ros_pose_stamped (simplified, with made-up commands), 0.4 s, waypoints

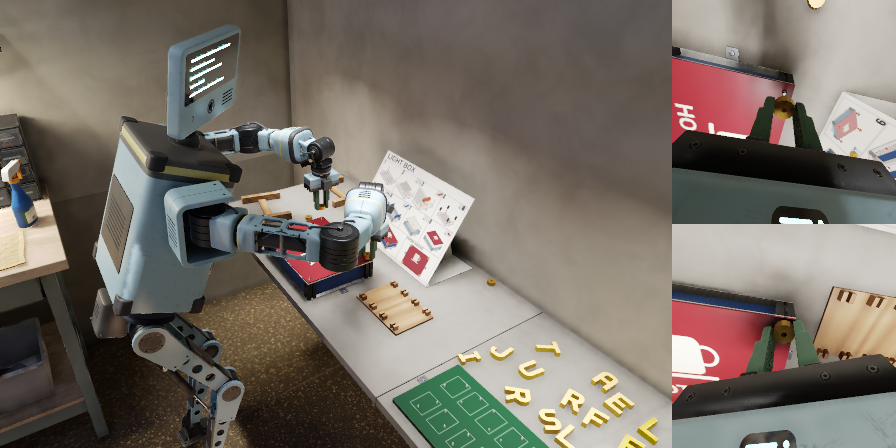R 516 -293 949, -1 -1 -100, 38 -93 0, 25. L 517 -10 988, 0 0 -100, 100 -1 0, 24. Base. Camera -266 -1352 1842, 46 73 -51, 85 -53 1
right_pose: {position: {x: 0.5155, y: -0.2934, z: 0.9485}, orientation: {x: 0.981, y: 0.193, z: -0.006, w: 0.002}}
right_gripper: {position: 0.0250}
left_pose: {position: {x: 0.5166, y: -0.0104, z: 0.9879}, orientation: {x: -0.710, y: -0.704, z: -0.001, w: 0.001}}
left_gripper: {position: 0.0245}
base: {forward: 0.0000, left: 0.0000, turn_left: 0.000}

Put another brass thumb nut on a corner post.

right_pose: {position: {x: 0.5153, y: -0.2933, z: 0.9468}, orientation: {x: 0.981, y: 0.193, z: -0.007, w: 0.002}}
right_gripper: {position: 0.0004}
left_pose: {position: {x: 0.5171, y: -0.0096, z: 0.9656}, orientation: {x: -0.710, y: -0.704, z: -0.001, w: 0.002}}
left_gripper: {position: 0.0000}
base: {forward: 0.0000, left: -0.0001, turn_left: 0.000}
